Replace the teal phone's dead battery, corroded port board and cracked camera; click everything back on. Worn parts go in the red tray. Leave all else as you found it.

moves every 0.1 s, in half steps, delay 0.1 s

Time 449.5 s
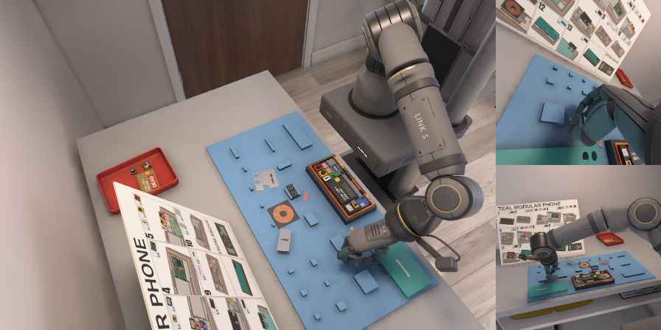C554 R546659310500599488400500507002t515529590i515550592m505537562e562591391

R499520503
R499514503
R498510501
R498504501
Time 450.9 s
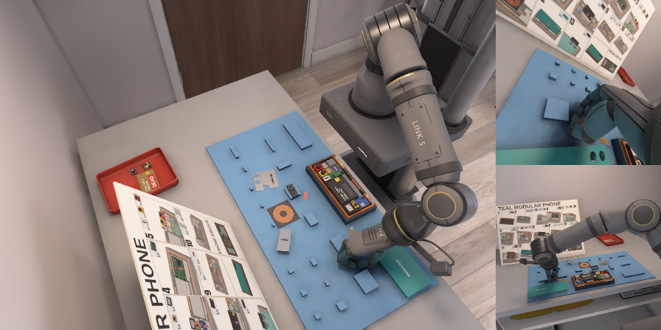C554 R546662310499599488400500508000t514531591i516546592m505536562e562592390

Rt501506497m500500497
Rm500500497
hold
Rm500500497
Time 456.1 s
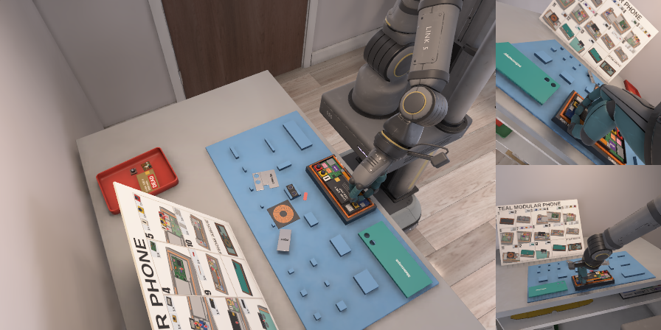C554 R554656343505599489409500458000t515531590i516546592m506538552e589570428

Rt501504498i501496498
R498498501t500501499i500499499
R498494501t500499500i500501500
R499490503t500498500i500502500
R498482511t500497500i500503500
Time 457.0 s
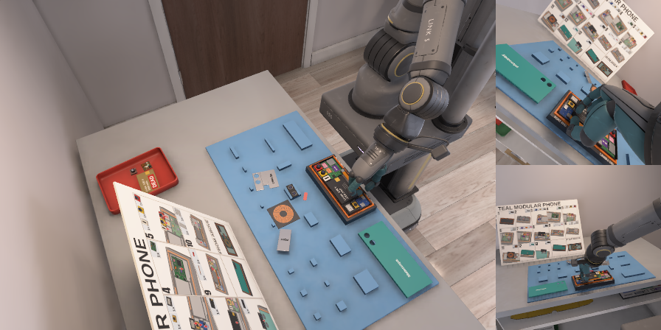C554 R554652347505599489410500457002t515528590i515550592m506536557e596571433

R495518534m500501504
R496522518
R497520510
R497518503m500500501e503500490
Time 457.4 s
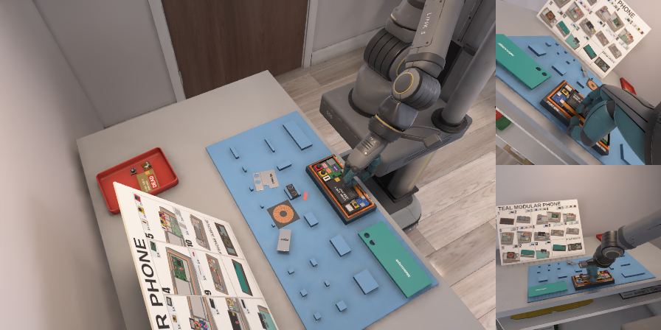C554 R553655352505599489410500456003t515528590i515551592m506536561e599571435

R498516501
R498514501
R501516502
hold
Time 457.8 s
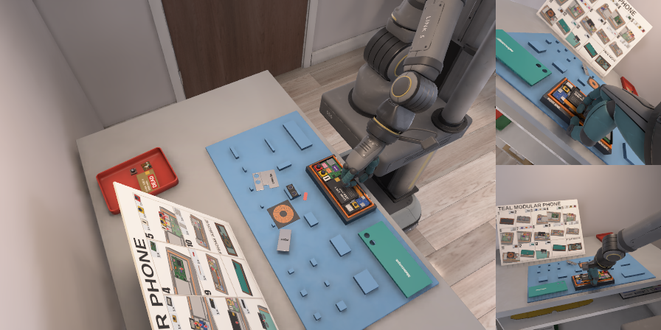C554 R553657352505599489410499456002t515528590i516549589m506536562e599571434

Ri499502503
R501506502i499502504
R501498502501498497500i499503505
R501492502i499503505
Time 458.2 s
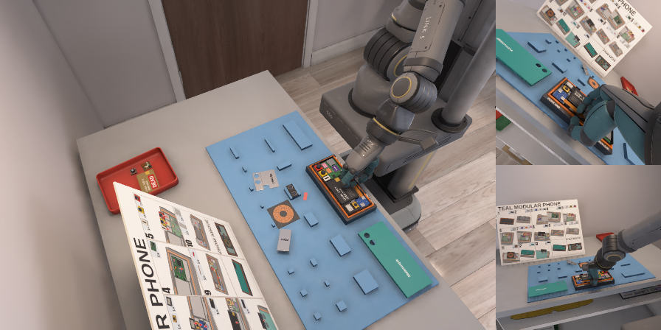C554 R553657352504599489410499456002t515528590i516549589m506536562e599571434

R501486502i499503505
hold
R498492501
Ri500499498
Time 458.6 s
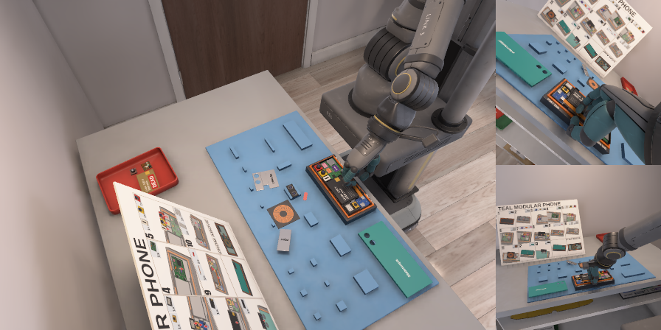C554 R553655353505599489410500456003t515528590i515552595m506536562e600571435

hold
hold
Ri500499499
hold
hold
R496500501
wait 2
R499490496
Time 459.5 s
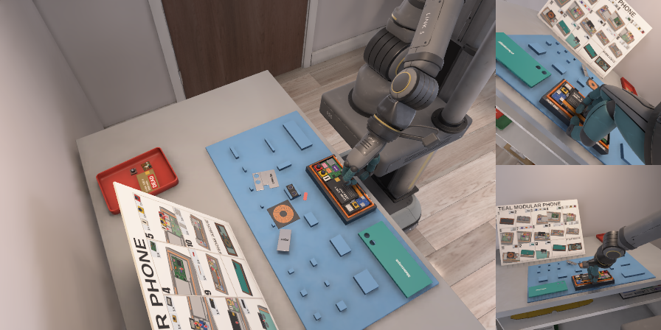C554 R553655352506599489410500456003t515528590i515550592m506536562e600571435

R499478492
R502470476
R503472461
R507478451
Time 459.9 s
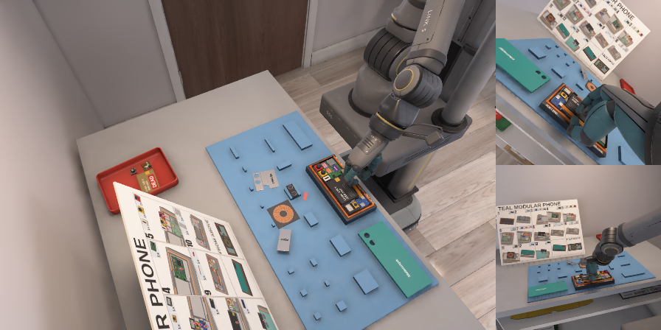C554 R554651349506599489410500455003t515528590i515550592m506536562e599571435

R505484452
R504490467
hold
hold
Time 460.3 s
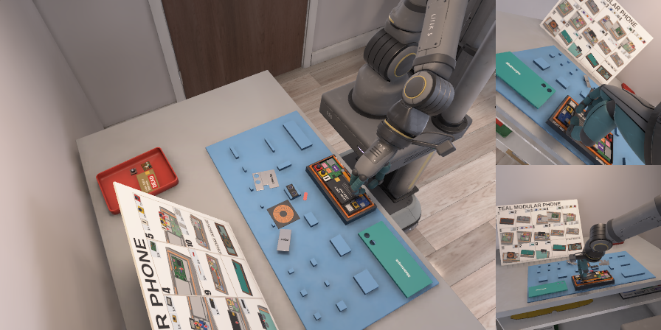C554 R555649343506599489410500456003t515528590i515550592m506536562e594570431

hold
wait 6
R496506518
R493512536
R492520549500502500500
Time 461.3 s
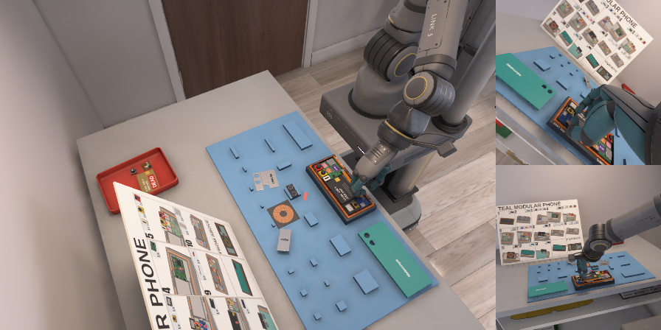C554 R555649344506599489410500456003t515528590i515550592m506536562e596570432

R492524549
R492530539
R495530527
R496524514
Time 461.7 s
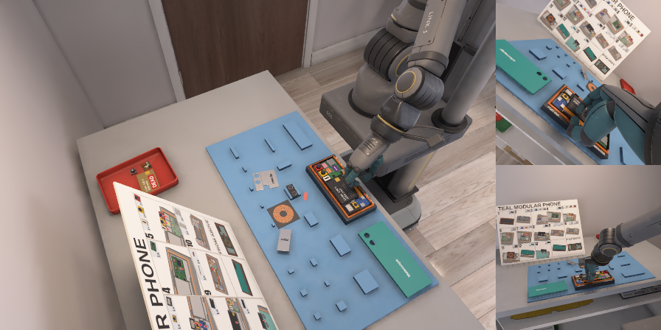C554 R553654351505599489410500456003t515528590i515550592m506536562e600571435

R498516505
R496508501
hold
R496504499i500501500
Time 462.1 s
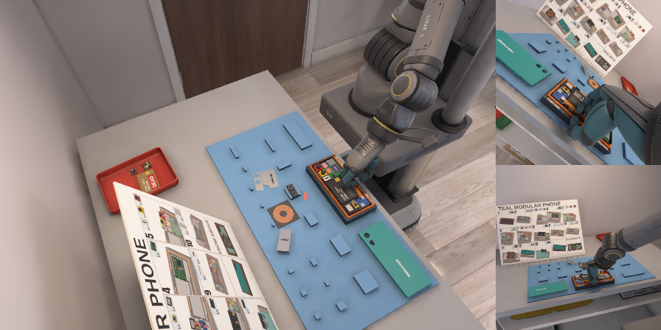C554 R553656352505599489410500456002t515528590i515550591m506536562e599571434

hold
R496500499
R498496501
R500492500i499502502
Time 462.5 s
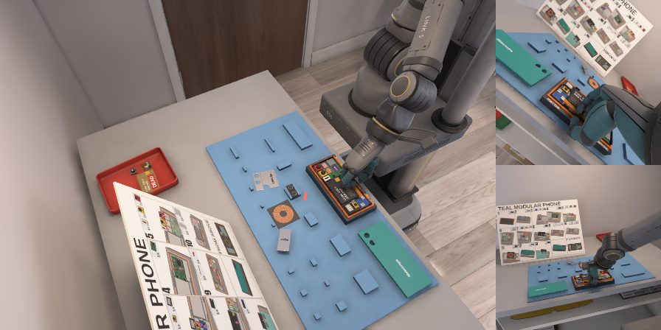C554 R553656352505599489410500456002t515528590i515549590m506536562e599571434

R503492501i499502502
hold
Ri500500499
Ri500499499
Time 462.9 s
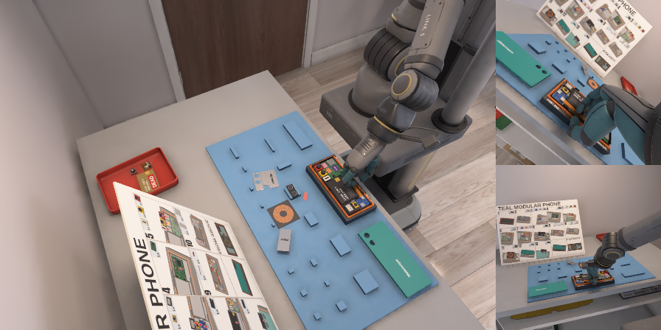C554 R553655352505599489410500456003t515528590i515551592m506536562e600571435

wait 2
R498504501
R498508501
R498514501
R498516501
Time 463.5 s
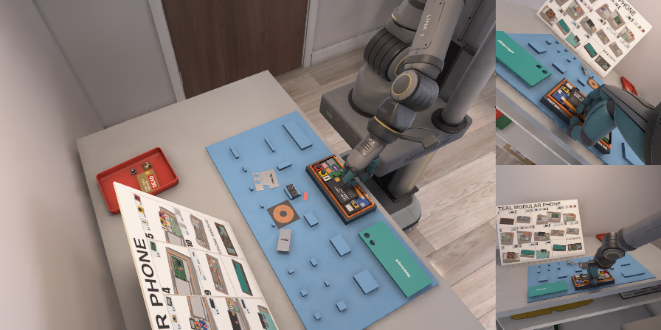C554 R553656352505599489410500456003t515528590i515550591m506536562e599571434

R499516503
R499518503i500501502
Ri499502503
Ri499503504
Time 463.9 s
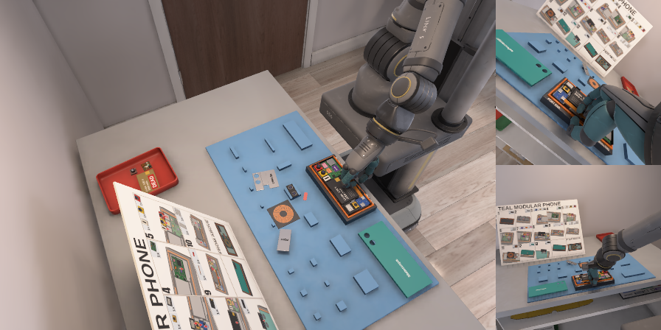C554 R553657352505599488410499456002t515528590i516548588m506536562e599571434

R501506504i499503505
R503498503i499504506
R501490504i499504506
R501486502i499504505
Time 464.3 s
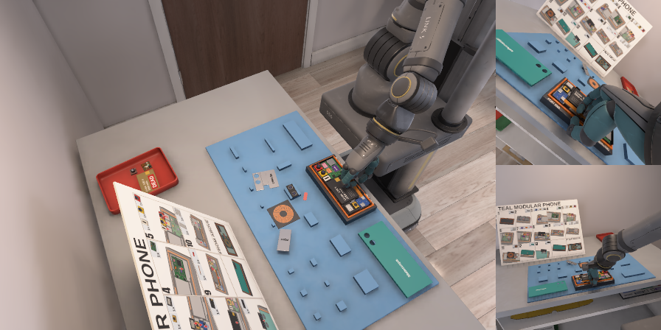C554 R553656352505599489410499456002t515528590i515549591m506536562e600571434

Ri499504504
R498492501i499502501
Ri500499498
R498498501i501498497
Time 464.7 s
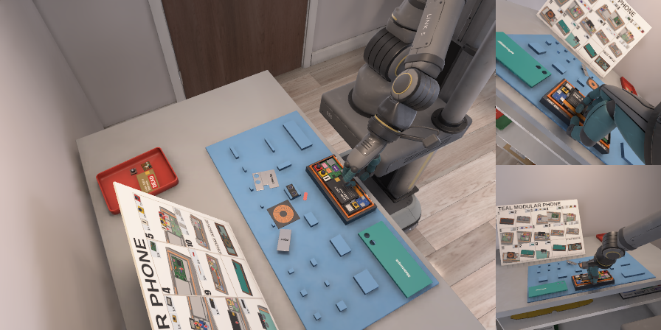C554 R553655352505599489410500456004t515528590i514553595m506536562e600571435

Ri501498498
Ri500499499
R497494499
R499482496
R501474485
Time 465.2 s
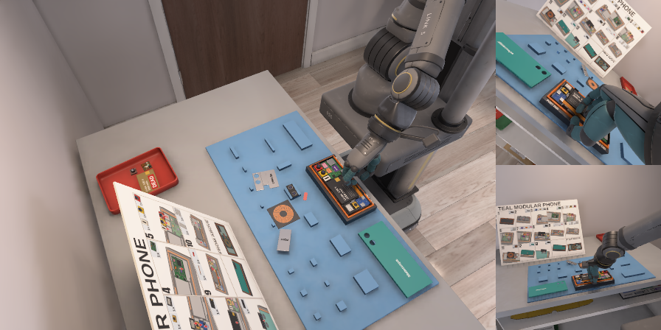C554 R553654352505599489410500456003t515528590i515551592m506536562e600571435

R504470469
R504474456
R505482452
R503488459
